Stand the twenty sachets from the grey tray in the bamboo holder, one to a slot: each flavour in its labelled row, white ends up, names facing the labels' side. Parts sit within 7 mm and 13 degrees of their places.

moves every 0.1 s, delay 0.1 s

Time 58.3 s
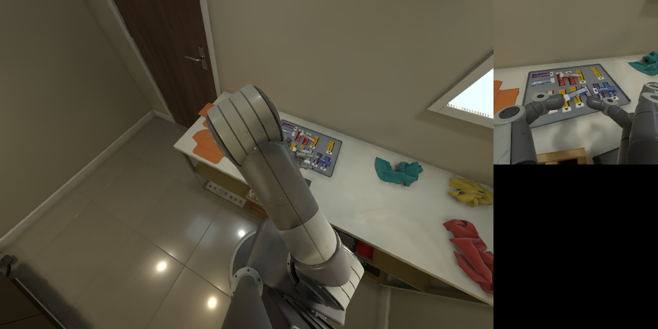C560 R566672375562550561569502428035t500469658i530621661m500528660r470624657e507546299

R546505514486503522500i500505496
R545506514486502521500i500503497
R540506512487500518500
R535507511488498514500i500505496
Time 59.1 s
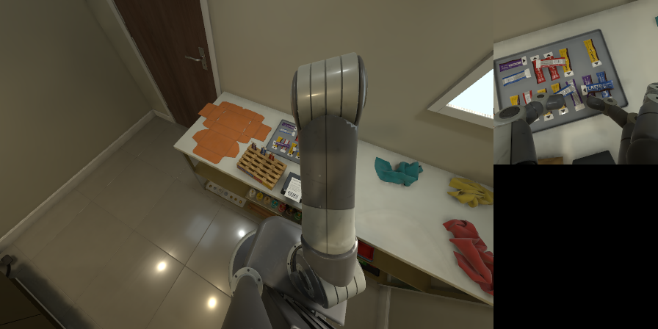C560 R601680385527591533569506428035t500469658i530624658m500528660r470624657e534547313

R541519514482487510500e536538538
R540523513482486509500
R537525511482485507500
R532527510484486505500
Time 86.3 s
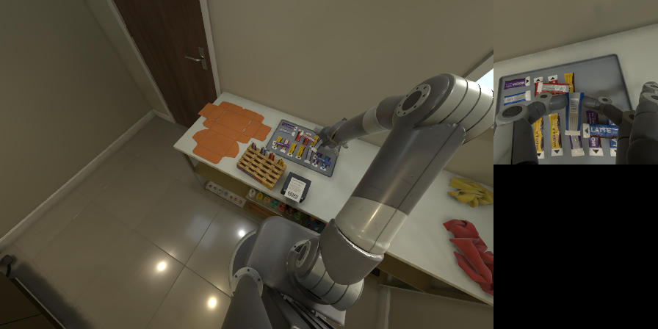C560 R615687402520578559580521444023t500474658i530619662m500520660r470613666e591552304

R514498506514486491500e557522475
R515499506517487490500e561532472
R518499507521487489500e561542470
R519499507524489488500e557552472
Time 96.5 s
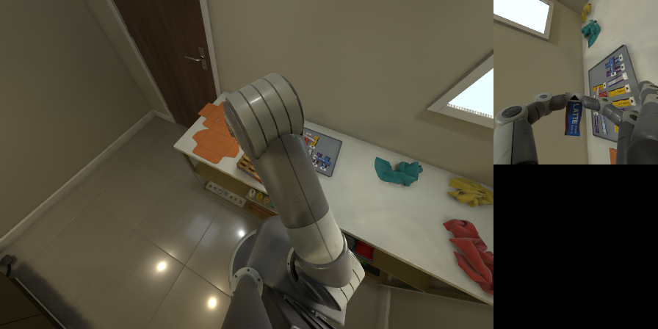C560 R551642378591531529487585448023t500474657i530613666m500520660r470613666e504546296

R459501481465471477500
R458504481466471474500
R458508481469472470500
R457514481472472467500
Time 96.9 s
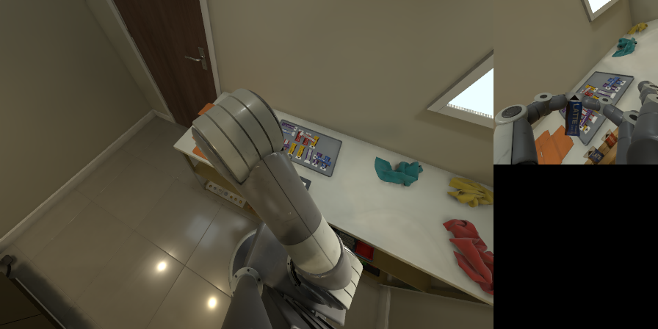C560 R531644371581518555545541420023t500474657i530613666m500520660r470613666e493546286

R456521481475473465500
R459531485482478469500
R465540492489484475500
R483541507495491485500
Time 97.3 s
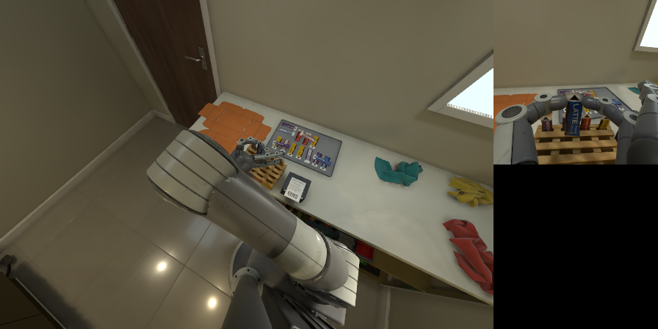C560 R515654366565505576576492435023t500474657i530613666m500520660r470613666e480555280

R502534520498496494500
R513523523
R514513519
R507505510
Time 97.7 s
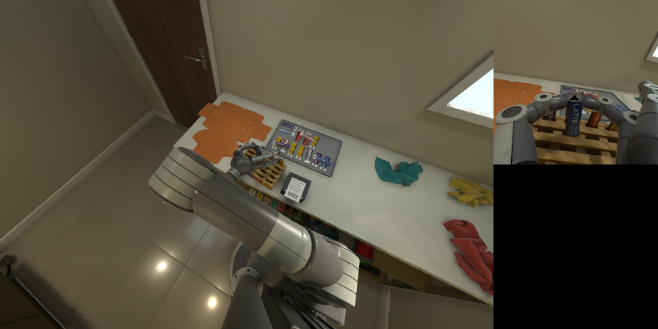C560 R515667373561501579578482440023t500474657i530613666m500520660r470613666e470572285

R503501503
R501500500500500500500
hold
hold
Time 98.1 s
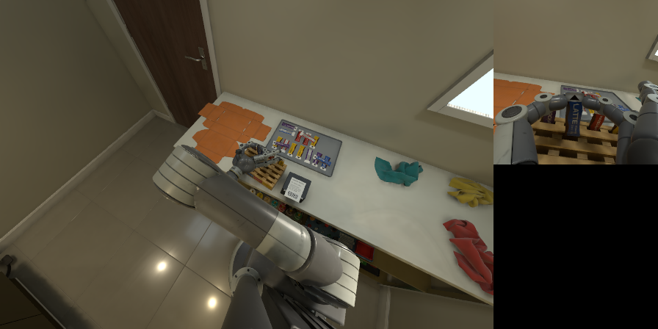C560 R516668375561501579578482440023t500474657i530613666m500520660r470613666e471574288

R500499499
hold
hold
R501504500
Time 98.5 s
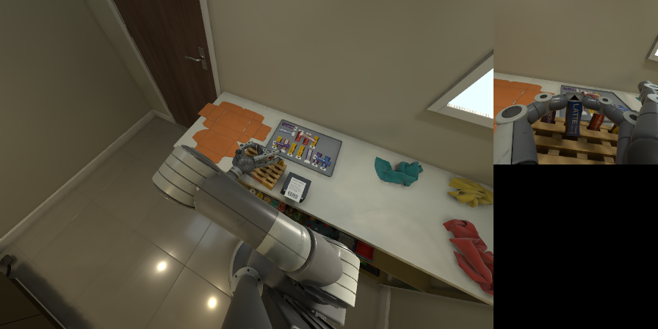C560 R516668375561501579578482440023t500474657i530613666m500520660r470613666e471574288

R501508500501499500500
R498508503
R495507504
R499507500502500503500
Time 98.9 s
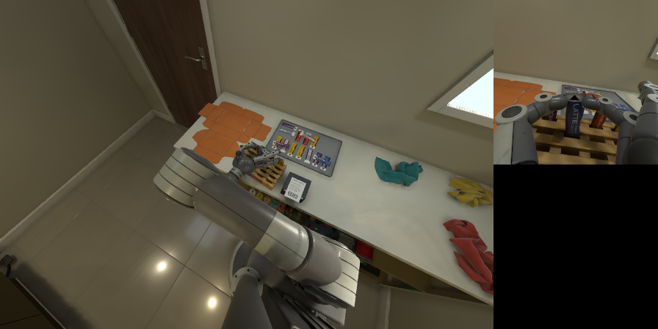C560 R516671375560501580579483441023t500474657i530613666m500520660r470613666e469577288

R505508496504500506500
R508511494505500507500
R508515493505500507500
R505515495504500505500
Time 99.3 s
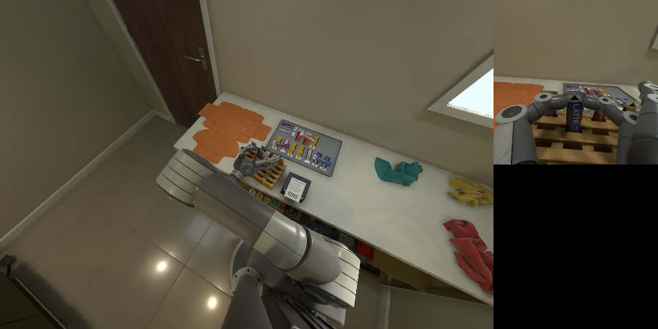C560 R518676374560501580580494440023t500474657i530613666m500521660r470613666e469580290

R503512497502500503500
R501507499
hold
hold
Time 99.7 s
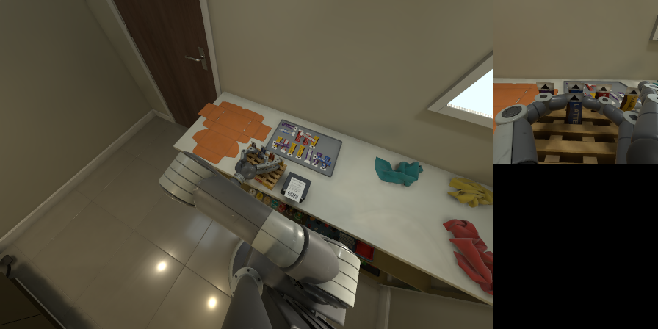C560 R519680373560501580580499440023t500474657i530613666m500520660r470613666e468585291

hold
R500500499
R499499498t500500499m500499500
R497497496t500498500m500502500
R496493494t500497500m500503500e502492497
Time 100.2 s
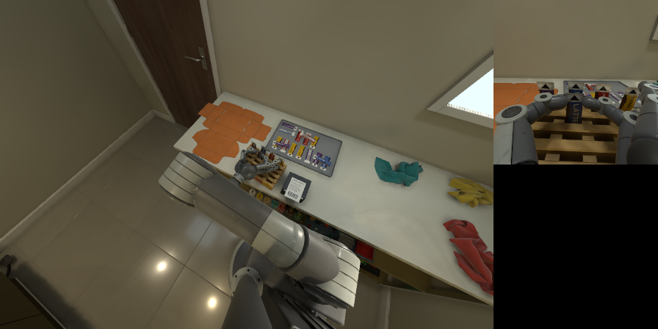C560 R518680372560501580580498440024t500474657i530613666m500521660r470613666e468584291

R495481493t500496500m500505500e505481494
R496468495499501500500i500503498m500506500r500503498e508468488
R500459501493505500500i500507495r500507495e515454481
R504455507486509500500i500509493r500508493e525445481
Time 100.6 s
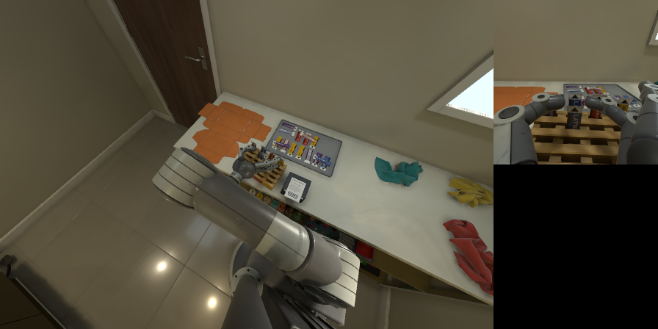C560 R517667370563505578578495438034t500470657i530616664m500527660r470617664e472570285

R509457514481513502500t500500501i500507494r500506494e538443493
R513462521479516505500i500505496r500504496
R515468526482518510500r500505496
R516476527496520519500i500502499
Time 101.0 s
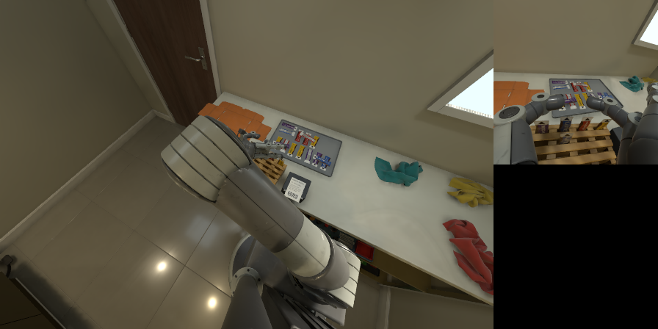C560 R521652377575527560565482426035t500470658i530623658m500528660r470619662e485552284

R517484526510524525500r500505496
R516490524520526527500r500504497
R514494521526527526500
R513497518528528524500
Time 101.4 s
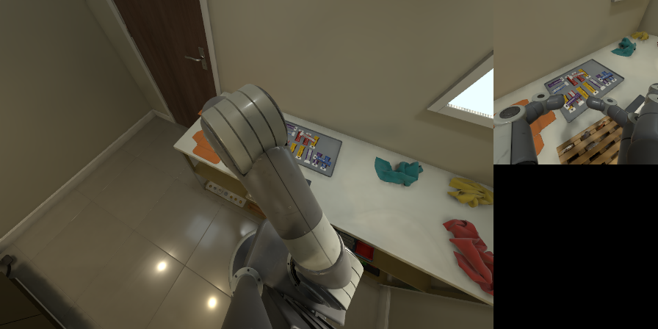C560 R529646388579550537528525407035t500470658i530625657m500528660r470624657e500546293

R513499518527528523500
R513501518526528522500
R513503517526529521500
R512504516525530520500
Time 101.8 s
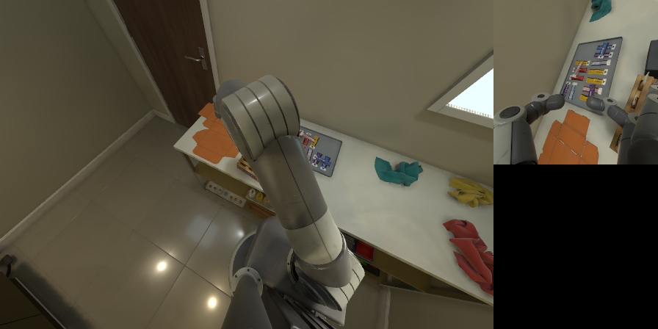C560 R535647396574562526473562426035t500470658i530625657m500528660r470624658e506547300

R511505516524530519500
R512507516524531519500
R512510514524532519500
R510512513523532518500
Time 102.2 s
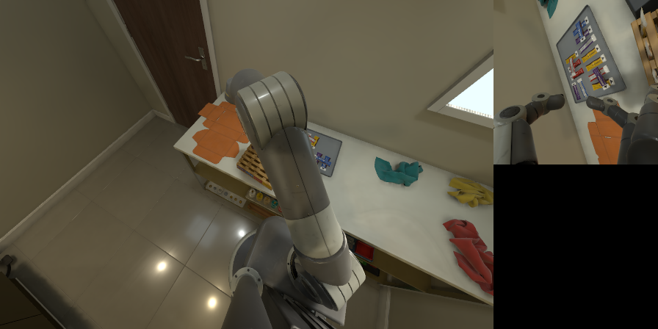C560 R540651402564575517429567477035t500470658i530625657m500528660r470624658e511549306

R509513512521533518500
R509515511520535518500e510507512
R509517509519536518500e510506511
R507518507518536518500e512504510
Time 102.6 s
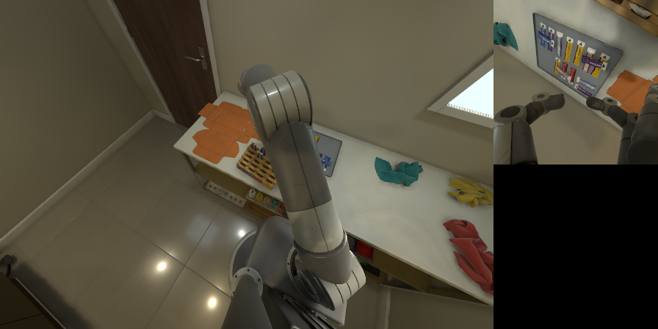C560 R543658407551585511419543539035t500470658i530625657m500528660r470624658e516553312

R506518506516536518500e514504510
R506519506514537518500e515505510
R506520505512538519500
R505521504510539519500
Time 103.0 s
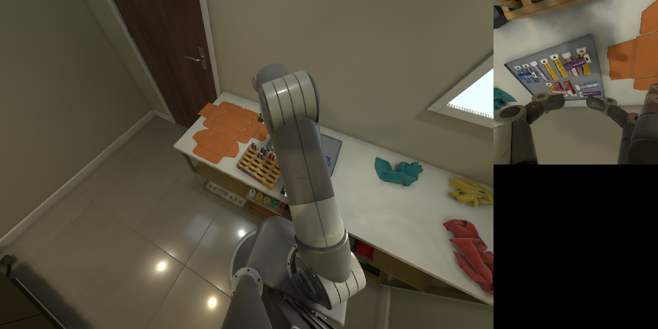C560 R545665410534594508443514581035t500470658i530625657m500528660r470624658e520555315

R505522503508540518500
R504524503506541518500
R503528502504540517500
R503535501502535514500
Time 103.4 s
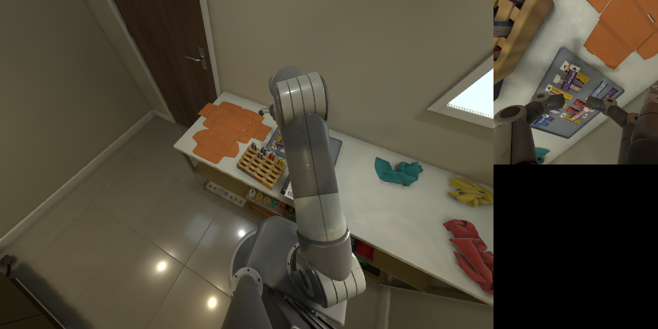C560 R546676411512599505503495600035t500470658i530625657m500528660r470624658e528558321

R502542501501526510500
R502546501500513505500
R501544500
R500535500
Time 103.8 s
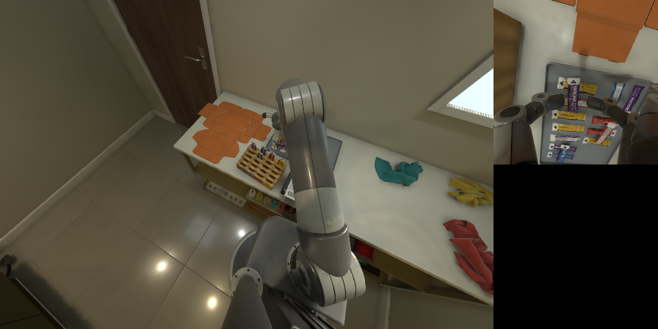C560 R547697412501600503535497594035t500470658i530625657m500528660r470624658e532571330

R499524500
R501511500
R501503499
hold
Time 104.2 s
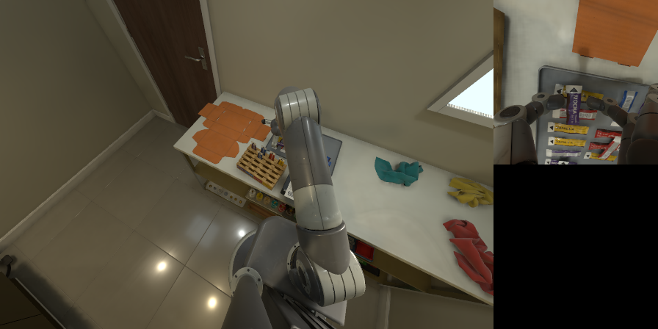C560 R547704412501600503534496594035t500470658i530625657m500528660r470624658e533574332

hold
hold
R499507500e498506503
R499514500499500500500e497512505
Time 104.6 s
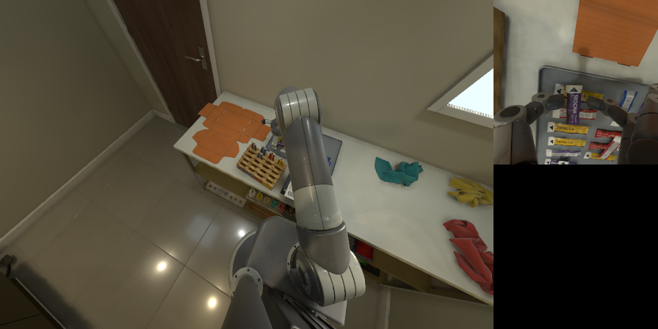C560 R547704412501600504534496594035t500470658i530625657m500528660r470624658e533574332

R499517500e499513506
R500514500499499501500e501511505
R500507500e501506503
R501502500500500500500e500501500
